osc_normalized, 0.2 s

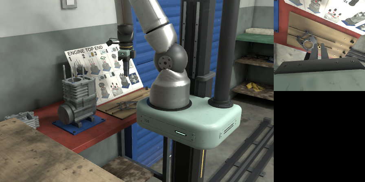R -124 -366 897, 0 0 -100, -90 -43 0, 9. Base. Camera 806 509 1273, -71 -62 -35, -65 76 -1

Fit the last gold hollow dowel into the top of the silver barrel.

[0.243, 0.009, 0.158, -0.004, 0.003, 0.098, 1.00, 0.000, 0.000, 0.000]
